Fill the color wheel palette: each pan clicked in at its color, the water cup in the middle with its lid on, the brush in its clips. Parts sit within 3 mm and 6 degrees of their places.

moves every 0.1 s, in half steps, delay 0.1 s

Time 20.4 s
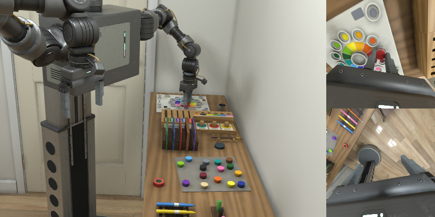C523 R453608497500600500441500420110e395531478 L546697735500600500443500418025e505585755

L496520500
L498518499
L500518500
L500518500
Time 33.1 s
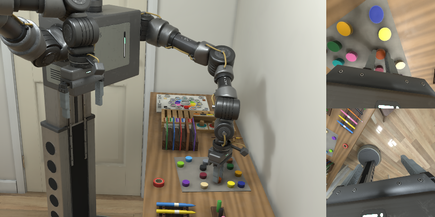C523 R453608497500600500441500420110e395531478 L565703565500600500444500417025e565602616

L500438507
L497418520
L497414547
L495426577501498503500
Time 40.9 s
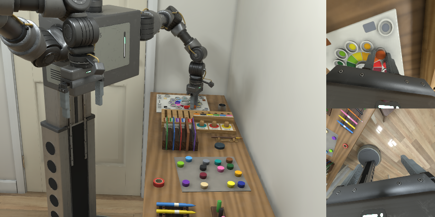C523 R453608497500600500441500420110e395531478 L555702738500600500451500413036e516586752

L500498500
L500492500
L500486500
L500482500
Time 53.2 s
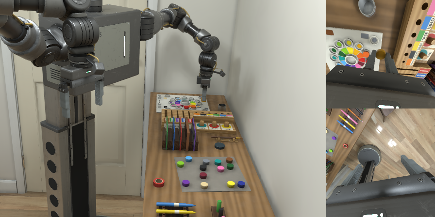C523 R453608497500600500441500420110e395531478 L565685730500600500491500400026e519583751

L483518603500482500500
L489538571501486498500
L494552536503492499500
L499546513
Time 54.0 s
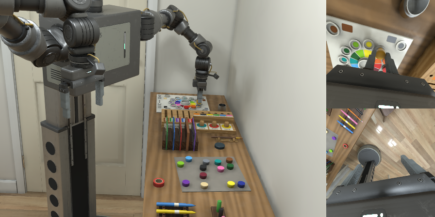C523 R453608497500600500441500420110e395531478 L563696746500600500502500400026e518585751

hold
hold
L501506498
L499514497
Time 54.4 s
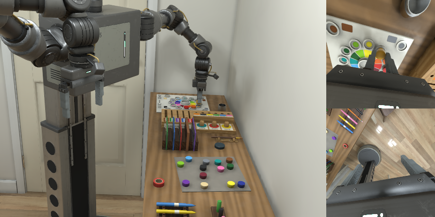C523 R453608497500600500441500420110e395531478 L563697746500600500502500400026e518585751

L498520499
L500520500e507514497
L500518500e507512497
L500518500
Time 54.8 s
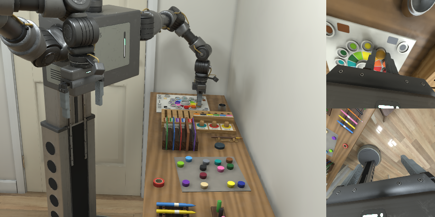C523 R453608497500600500441500420110e395531478 L563701745500600500502500400026e520587751

L500522500
L501524498e522498490
L501526498e522496490
Le519500493
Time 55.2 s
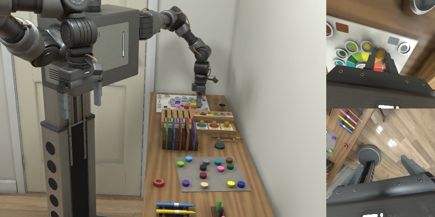C523 R452608496500600500441500420110e395531477 L562702745501600501502501400026e522587750

L501514498
L501502498
L501500498
hold
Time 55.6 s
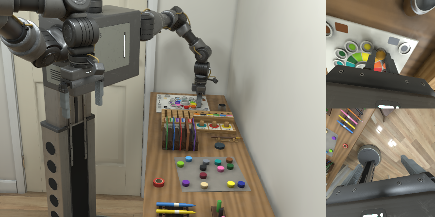C523 R453608497500600500441500420110e395532478 L562702746500600500502500400026e522586750

hold
hold
L501498498
L501496498
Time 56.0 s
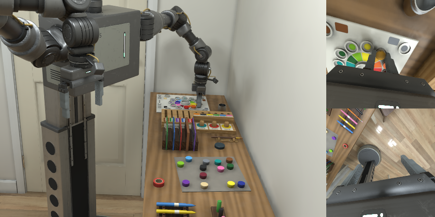C523 R453608497500600500441500420110e395531478 L562702746500600500502500400026e522586749

hold
hold
L501498498
L501500498500500500514e509494496
hold
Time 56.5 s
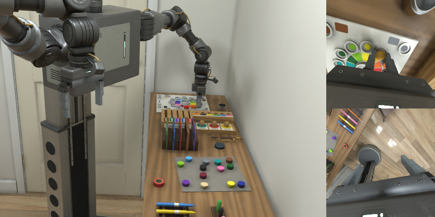C523 R453608497500600500441500420110e395531478 L562702746500600500502500400026e522586750

hold
L501502498
hold
hold
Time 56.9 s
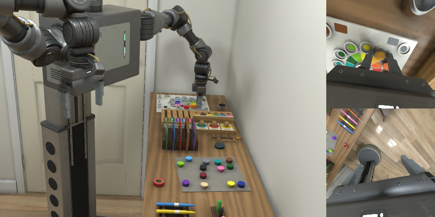C523 R453608497500600500441500420110e395531478 L563703745500600500502500400040e523585749

L499498502
L499486502
L500470500
L498446492
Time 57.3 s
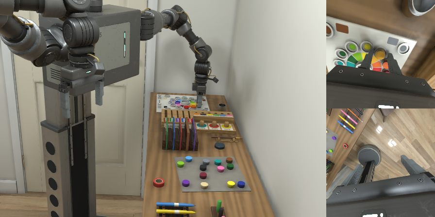C523 R453608497500600500441500420110e395531478 L563701745500600500502500400040e523584749

L501426479
L504434448
L508458415e504496498
L512482394e525510490
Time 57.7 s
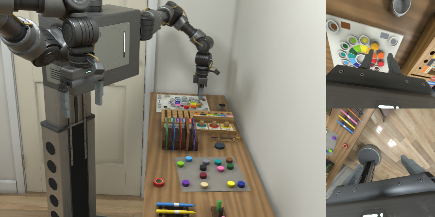C523 R453608497500600500441500420110e395531478 L563688738500600500502500400040e517580752

L512494390
L510500389
L509500390
L509500390
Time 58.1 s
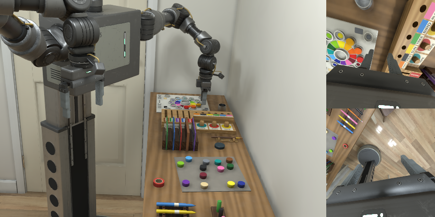C523 R453608497500600500441500420110e395531478 L565687715500600501502501400040e525582748

L509500390
L510500389
L510500389
L509500390
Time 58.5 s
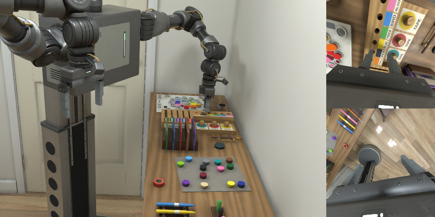C523 R453608497500600500441500420110e395531478 L567686692500600500502500400040e541584739

L509500390
L510500389e581506416
L509500390
L510498389
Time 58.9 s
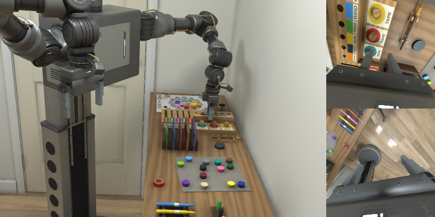C523 R453608497500600500441500420110e395531478 L569687669500600500502500400040e558586723

L509500390
L510500389
L509500390
L509500390e540504393
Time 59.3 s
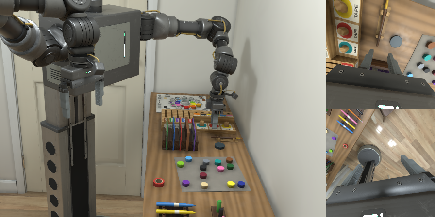C523 R453608497500600500441500420110e395531478 L570687646500600500502500400040e571588701

L509500390e533500393
L510498389e526500394
L509498390e518502391
L509500390
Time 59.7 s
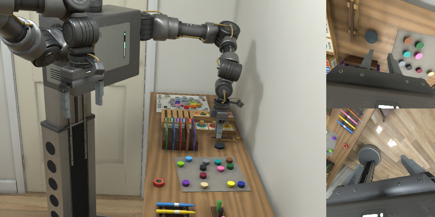C523 R453608497500600500441500420110e395531478 L572687622500600500502500400040e578588678

L509500390
L510500393
L511498391498502499500
L509500390
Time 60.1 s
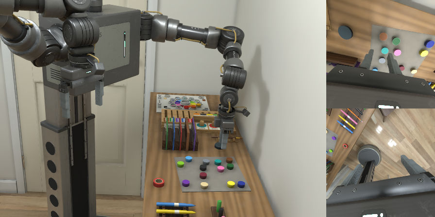C523 R453608497500600500441500420110e395531478 L574687599500600501502501400040e579590655

L509500390
L509500390
L509500390
L509506395
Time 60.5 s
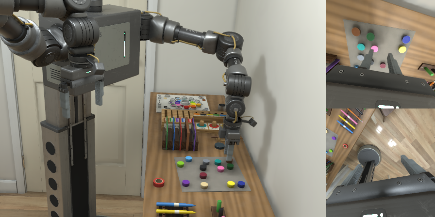C523 R453608497500600500441500420110e395531478 L576687576500600500501500400040e575591634

L509512402
L507528429
L505538458
L504538486
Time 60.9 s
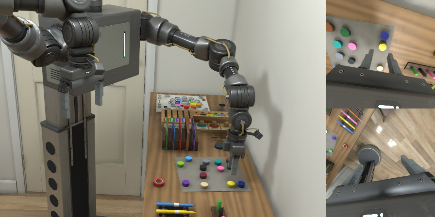C523 R453608496500600500441500420110e395531478 L577691558500600500501500400040e564594613

L504526498
L502516504
L500510500
hold
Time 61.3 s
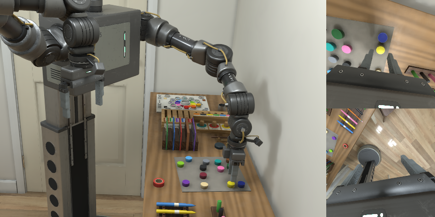C523 R453608497500600500441500420110e395531478 L577696557500600500501500400040e561599609

hold
hold
hold
hold
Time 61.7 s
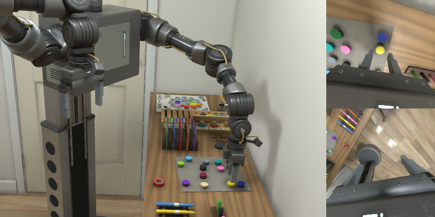C523 R453608497500600500441500420110e395531478 L577696557500600500501500400040e561599609

hold
L501512503
L501524503
L501530503
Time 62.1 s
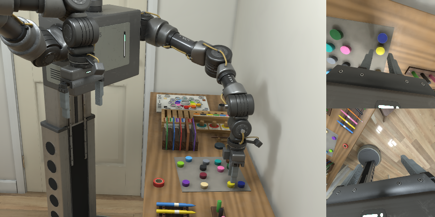C523 R453608497500600500441500420110e395531478 L577698557500600500501500400040e561600609

L499528502
L500522500
L500512500
hold
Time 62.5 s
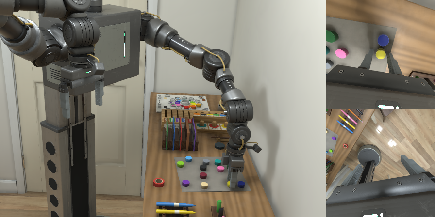C523 R453608497500600500441500420110e395531478 L577703558500600500501500400040e559604608

L500502500
L500500500500500500460
hold
hold
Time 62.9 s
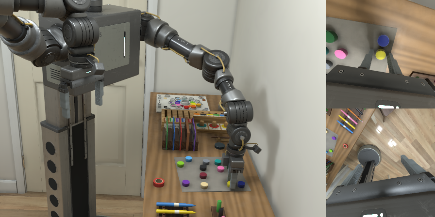C523 R453608497500600500441500420110e395531478 L577703558500600500501500400038e559604608

hold
hold
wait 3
L499488502
L499470502
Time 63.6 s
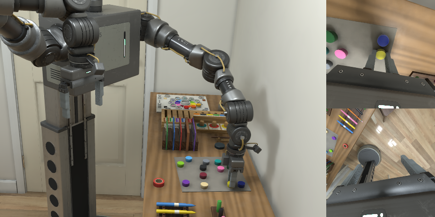C523 R453608497500600500441500420110e395531478 L577703558500600500501500400025e559604608

L500442507500498500500e526454519
L500424519500496500500
L496430552501494503500
L492450585501492503500
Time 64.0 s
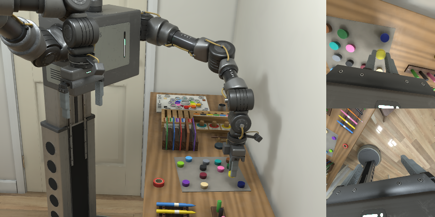C523 R453608497500600500441500420110e395531478 L577691560501600500503500400025e564596612

L493472606499492502500
L494484612500492500500
L491494612502492501500
L491496610502492501500e524488605
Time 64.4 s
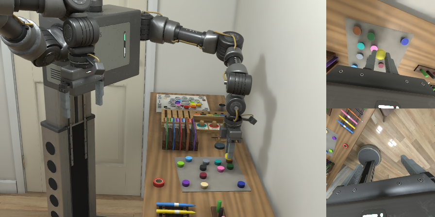C523 R453608497500600500441500420110e395531478 L576685582500600500509499400025e575591634

L490498611502492501500
L491496610502492501500
L491498612501492503500
L492500611499492502500
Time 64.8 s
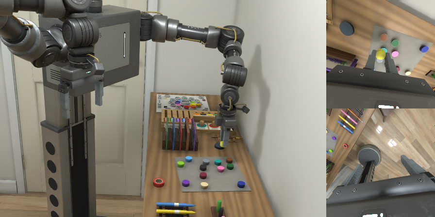C523 R453608497500600500441500420110e395531478 L574684605500600500515500401025e579589656

L491502612500492500500
L491500610500492500500
L491500610502492501500
L491500610502492501500
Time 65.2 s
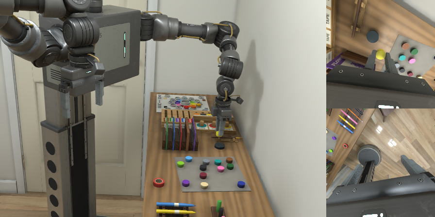C523 R453608497500600500441500420110e395531478 L573684628500600499521499402025e578589680

L491500612502492501500e465488605
L492500611500492500500
L492500608500492500500
L490500611500492500500
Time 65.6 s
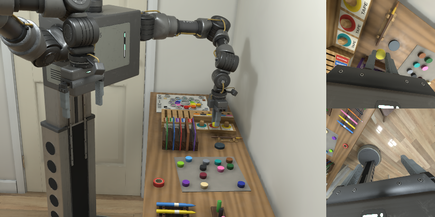C523 R453608497500600500441500420110e395531478 L572684651500600500526500404025e571587702

L491500612500492500500
L492500611500492500500
L492500608503492499500
L491500610503492499500
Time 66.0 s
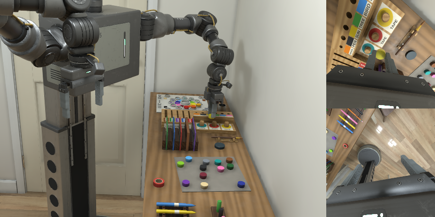C523 R453608497500600500441500420110e395531478 L570684675500600500532500405025e557586723

L491500610500492500500
L492500611500492500500
L494500609500492500500
L492500611501492498500e422492546
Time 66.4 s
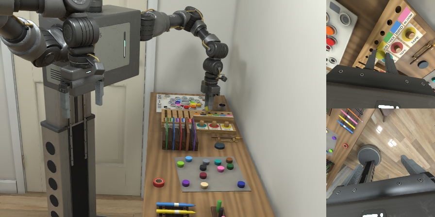C523 R453608497500600500441500420110e395531478 L569684698500600500537500407025e541583739

L491498610500492500500e427494542
L492500608500492500500e434492534
L492500611500492500500e442490525
L492500608501492498500e447494521
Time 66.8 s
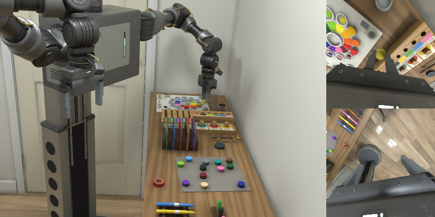C523 R453608497500600500441500420110e395531478 L567685721500600500543500410025e526582748

L491500610503490499500e456496518
L491502610502492501500
L493510606500492500500
L494522597501492498500
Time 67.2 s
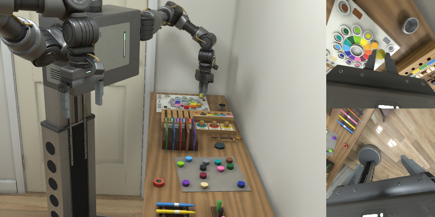C523 R453608497500600500441500420110e395531478 L566685744499600500548500412025e517580752

L495540565
L497550531500496500500
L500542507500498500500
L502526501
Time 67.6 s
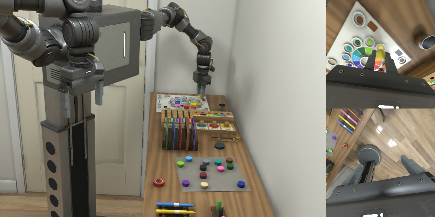C523 R453608497500600500441500420110e395531478 L565693756500600500552500414025e519582751

L501514498e504510498
L498508499
hold
hold
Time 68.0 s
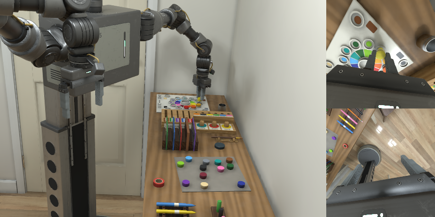C523 R453608497500600500441500420110e395531478 L565696756500600500552500414025e520584750

L501500498
hold
hold
hold
L500506500
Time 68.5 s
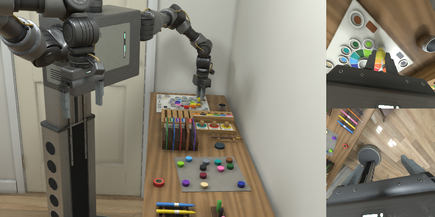C523 R453608497500600500441500420110e395531478 L565696756500600500552500414025e521584750

L500514500
L500520500
L500520500
L500518500
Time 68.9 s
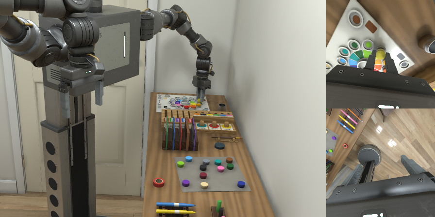C523 R453608497500600500441500420110e395531478 L565699756500600500551500414025e522584750

L500518500
L498520499e524502491
L500524500e526500488
L500526500e524502489
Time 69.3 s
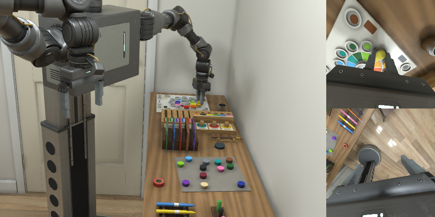C523 R453608497500600500441500420110e395531478 L565702756500600500552500414025e525585748

Le517504492
L498514499
L500502500
L500500500e506492499
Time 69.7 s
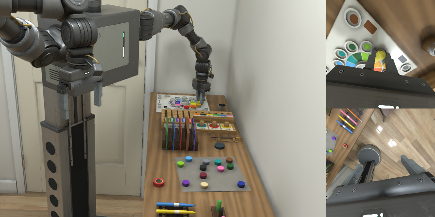C523 R453608496500600500441500420110e395531478 L565702756501600501552500414026e526584748

hold
hold
hold
L500498500
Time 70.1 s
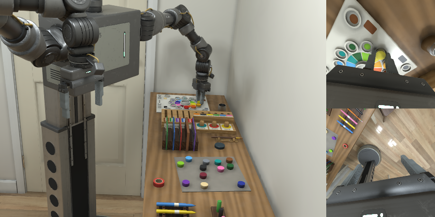C523 R453608497500600500441500420110e395531478 L565702756500600500552500414026e527583747

L500496500
hold
hold
L500498500e508494498
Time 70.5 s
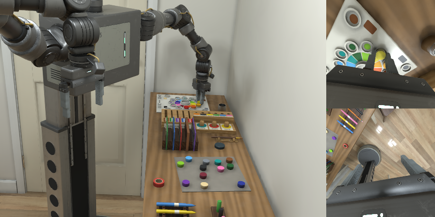C523 R453608497500600500441500420110e395531478 L565702756500600500552500414026e527583748

L500500500500500500514e512494496
hold
hold
hold
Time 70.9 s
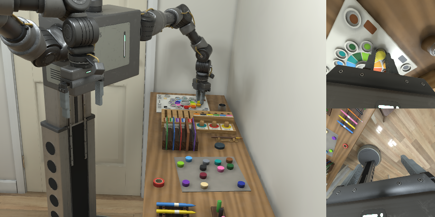C523 R453608497500600500441500420110e395531478 L565702756500600500552500414033e528582747

L498498499
L498486499
L498470499
L499444494
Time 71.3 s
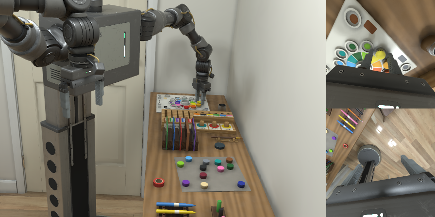C523 R453608497500600500441500420110e395531478 L565701755500600500552500414040e527582747

L496422483
L490420456
L486430428
L484446405e474486507
